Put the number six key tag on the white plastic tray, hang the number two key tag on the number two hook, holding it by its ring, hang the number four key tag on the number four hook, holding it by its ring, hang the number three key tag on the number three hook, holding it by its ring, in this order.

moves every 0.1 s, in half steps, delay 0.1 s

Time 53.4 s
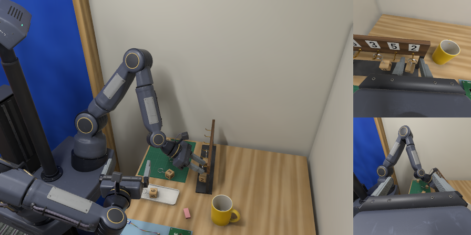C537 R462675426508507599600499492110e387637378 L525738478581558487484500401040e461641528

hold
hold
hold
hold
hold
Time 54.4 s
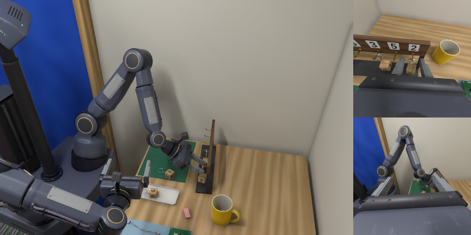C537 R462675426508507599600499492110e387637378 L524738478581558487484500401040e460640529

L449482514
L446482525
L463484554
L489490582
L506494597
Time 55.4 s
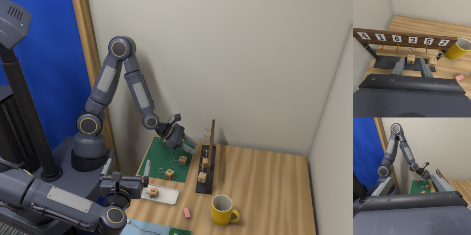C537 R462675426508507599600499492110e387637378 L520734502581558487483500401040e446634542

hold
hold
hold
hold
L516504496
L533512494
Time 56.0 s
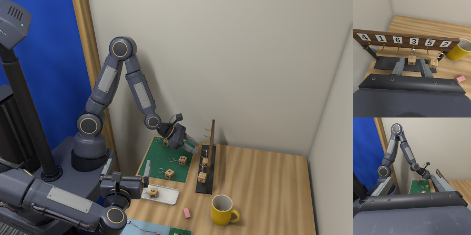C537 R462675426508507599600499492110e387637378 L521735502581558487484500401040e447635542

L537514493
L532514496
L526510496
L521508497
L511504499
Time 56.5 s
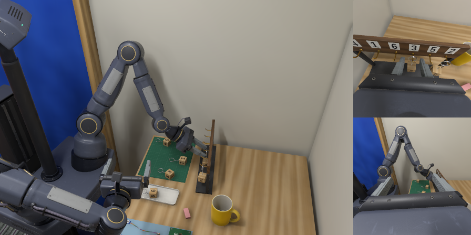C537 R462675426508507599600499492110e387637378 L530738501581558487484500401040e454639541

hold
hold
L498500499500500500460
hold
hold
hold
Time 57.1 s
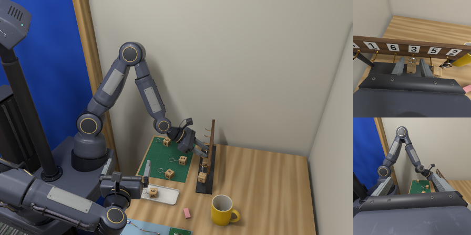C537 R462675426508507599600499492110e387637378 L530739500581558487484500401040e455639541

hold
hold
hold
hold
hold
hold
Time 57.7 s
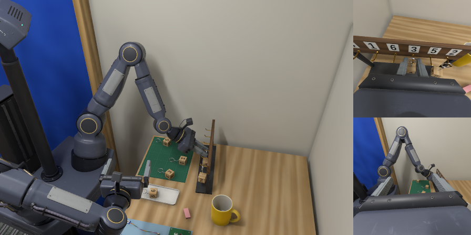C537 R462675426508507599600499492110e387637378 L530739500581558487484500401024e455639541

hold
hold
hold
hold
L491488502
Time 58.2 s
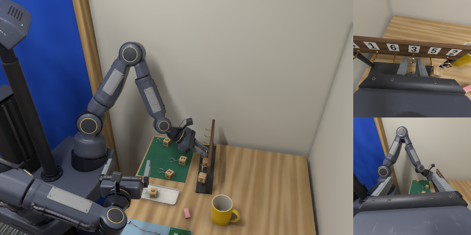C537 R462675426508507599600499492110e387637378 L530739500581558487484500401024e455639541

L485480502
L476478504
L470482505
L456486509
L448488517
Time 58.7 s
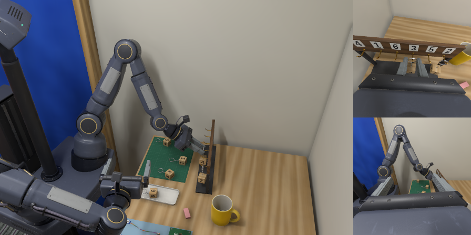C537 R462675426508507599600499492110e387637378 L525735501581558487484500401024e448635542

L457490545509500498500
L476494576518500494500
L496498602524500494500
L512498615529500493500
L520498615531500493500
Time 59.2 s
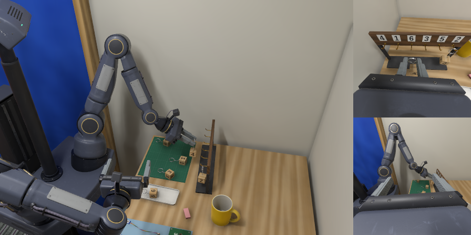C537 R462675426508507599600499492110e387637378 L518734519582556494484514402024e439632546

L522498605529500493500
L529502565517500496500
L533504525507498498500
L523502506
L508498500
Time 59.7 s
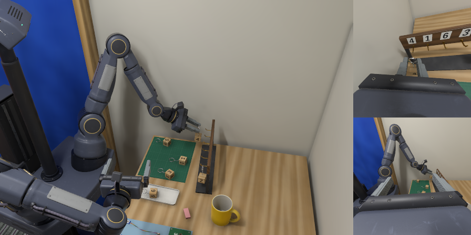C537 R462675426508507599600499492110e387637378 L526734537584554504485531406024e441634548

hold
hold
hold
hold
hold
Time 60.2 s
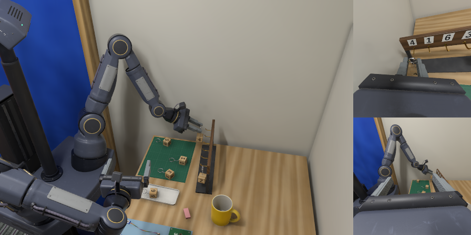C537 R462675426508507599600499492110e387637378 L526734537584553504485531406024e441634548

L496498499
hold
hold
hold
hold
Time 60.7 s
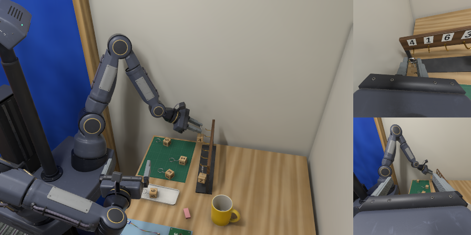C537 R462675426508507599600499492110e387637378 L526734536584553504485531406024e441634548

hold
hold
hold
hold
hold
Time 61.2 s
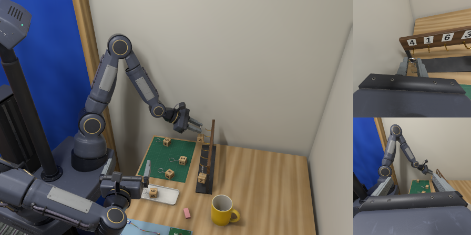C537 R462675426508507599600499492110e387637378 L526734536584553504485531406024e441634548

hold
hold
hold
hold
L511500499
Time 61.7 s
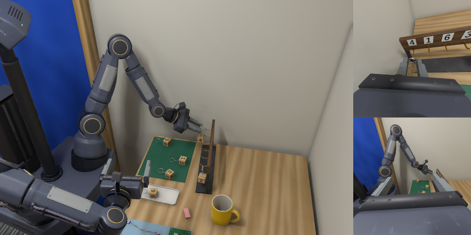C537 R462675426508507599600499492110e387637378 L526734536584553504485531406024e441634548

L522502495500502500500
L528506495
L524506494
L521508497
L517510498
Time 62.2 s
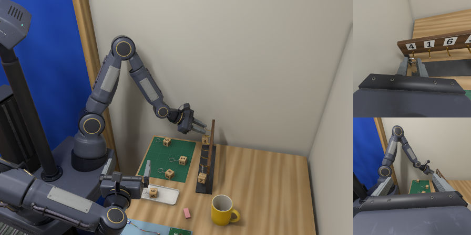C537 R462675426508507599600499492110e387637378 L532736535584554503484530406024e446637548

L513512499
L509512498500500500516
L504506499
hold
L498498499
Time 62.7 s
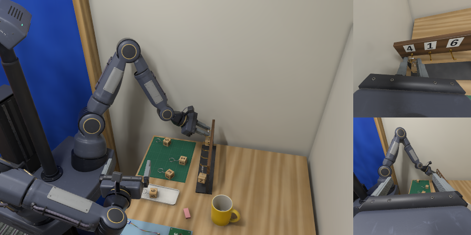C537 R462675426508507599600499492110e387637378 L535739535584554503484531406032e449639548

hold
hold
hold
hold
hold
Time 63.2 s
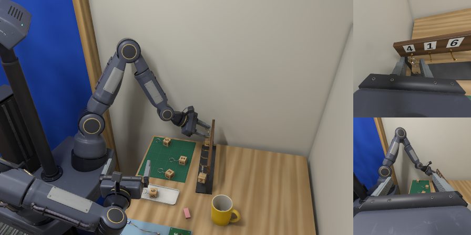C537 R462675426508507599600499492110e387637378 L535739535584554503484531406040e450639548

hold
hold
hold
hold
hold
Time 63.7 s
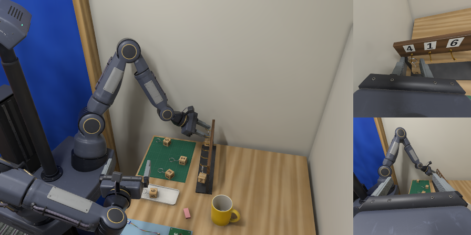C537 R462675426508507599600499492110e387637378 L535739535584554503484531406040e450639548

hold
hold
hold
hold
L479492503
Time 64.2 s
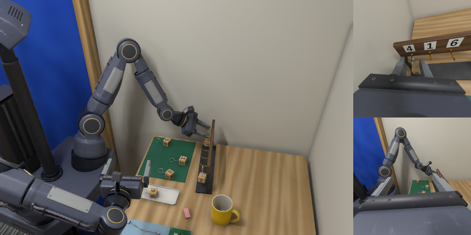C537 R462675426508507599600499492110e387637378 L535739535584554503484531406040e450639548

L459486506
L442480508504504501500
L435480504509512504500
L442484491524526512500
L456488478536542520500
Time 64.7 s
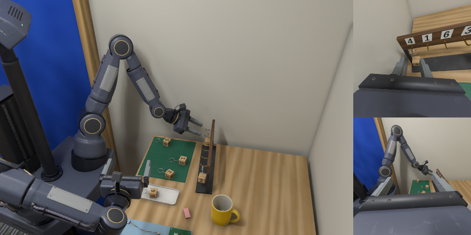C537 R462675426508507599600499492110e387637378 L522735535582557500474537411040e438632548

L462490472542552523500
L464492472542554523500
L464494472542556521500
L466496473541556519500
L466496473541558519500
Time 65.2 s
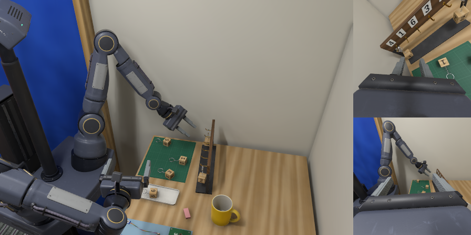C537 R462675426508507599600499492110e388637378 L513733529568573489434554448040e427627544

L465498474539558518500
L465498474537560516500
L467500475533560515500
L465500474533562515500
L467500477532562512500
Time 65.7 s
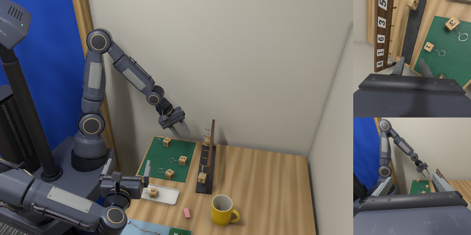C537 R462675426508507599600499492110e388637378 L505733522548586485414550510040e423626544

L465500476532566512500
L467504477529564514500
L467506477528566513500
L467506477524566512500e513506507
L467504477522568510500e514506510
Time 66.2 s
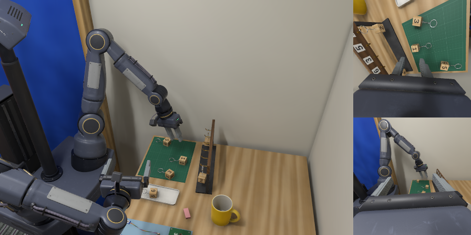C537 R462675426508507599600499492110e387637378 L496734516528595487433529569040e425627544

L466506479522568510500
L466508479520568511500
L466508479518568511500
L468508479516570510500
L467510477516572510500
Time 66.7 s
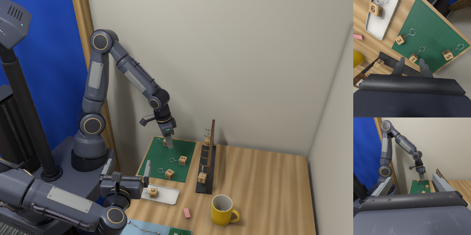C537 R462675426508507599600499492110e388637378 L488736510513599493486509599040e429628545

L469510477514570508500
L469512477511570507500
L468516479508570508500
L468524479506570508500
L477544484503552505500
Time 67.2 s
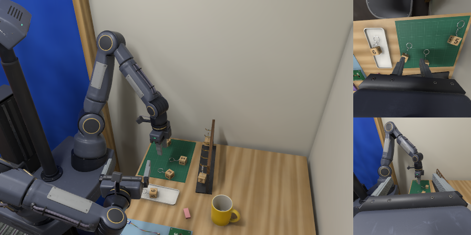C537 R462675426508507599600499492110e387637378 L480740504502600499549500587040e437631546

L486564490501532502500e564534506
L493564494502516501500e563536506
L496552499
L496528501
L498508501
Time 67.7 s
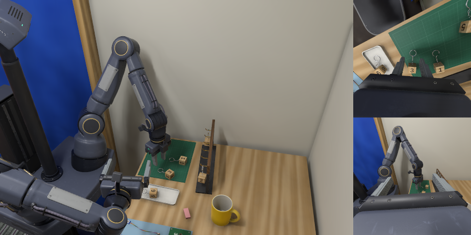C537 R462675426508507599600499492110e387637378 L478755502500600500567500575040e449638546

hold
L500498500
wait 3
L499498502
hold
hold
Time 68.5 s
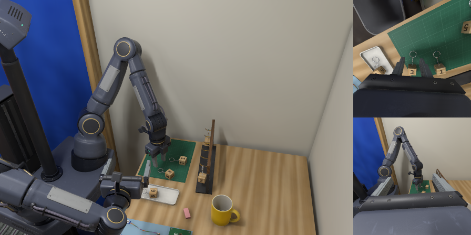C537 R462675426508507599600499492110e387637378 L478755502500600500567500575040e449638547

hold
L499522502
L499544502
L499552502
L499546502
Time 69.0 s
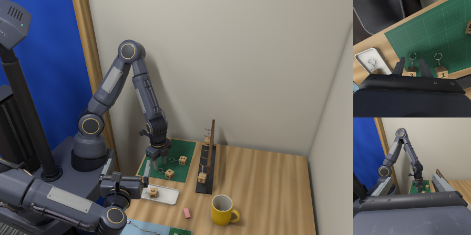C537 R462675426508507599600499492110e387637378 L478762502500600500567500575040e456642546

L498534501
L498524501
L498512499
hold
hold
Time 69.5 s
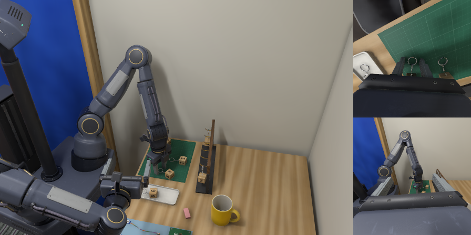C537 R462675426508507599600499492110e387637378 L478768502500600500566500575040e460645544

L498500499500500500489
hold
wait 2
L499498502
hold
hold
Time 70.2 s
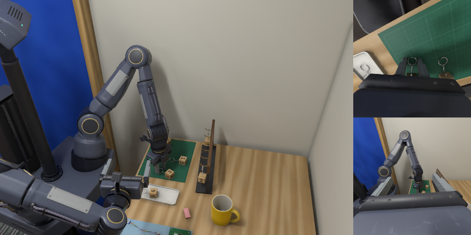C537 R462675426508507599600499492110e387637378 L478768502500600500567500575029e460645545

L498498499500500500471
hold
hold
hold
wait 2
L501486498
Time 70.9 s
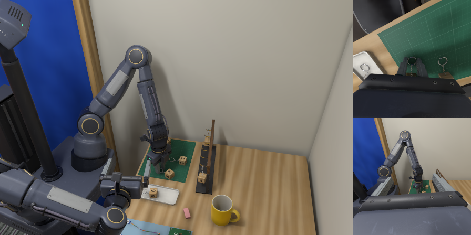C537 R462675426508507599600499492110e387637378 L478767502500600500566500575024e460645545

L503468495
L509452490
L514440487
L514436485
L514430485
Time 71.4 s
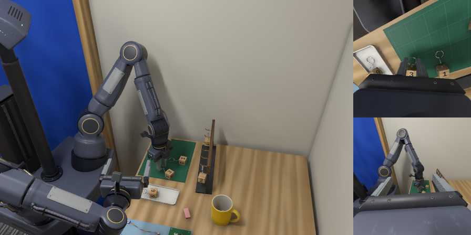C537 R462675426508507599600499492110e387637378 L481757500500600500567500575024e452640545

L513422491501504498500
L512418495499512496500
L518440501500536485500
L528468505502560478500
L531486506505576472500e479494509
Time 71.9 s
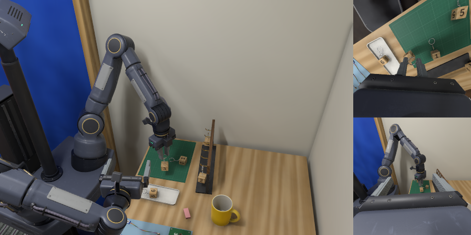C537 R462675426508507599600499492110e387637378 L485739498507600500579495561024e440633546

L534492505508576469500
L533494507512574468500
L531492506514574469500
L531492506519576468500
L532490504523572469500
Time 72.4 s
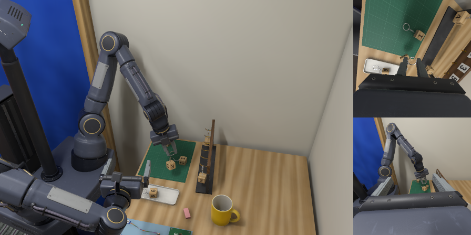C537 R462675426508507599600499492110e387637378 L494738500532594496594467496024e435631547

L532490504527570468500
L532490504529568466500
L531490506532566465500
L531490506536566464500
L531488506540562465500e512508509
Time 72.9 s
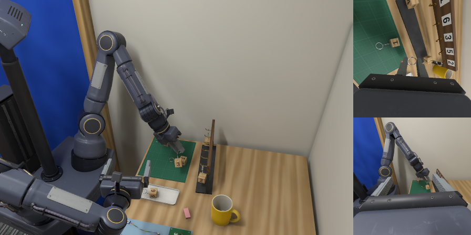C537 R462675426508507599600499492110e387637378 L504735501558581492553455429024e434631547

L530488506544560464500
L531488506547558463500
L532488504549556461500
L534488505549550463500
L532488502544544466500
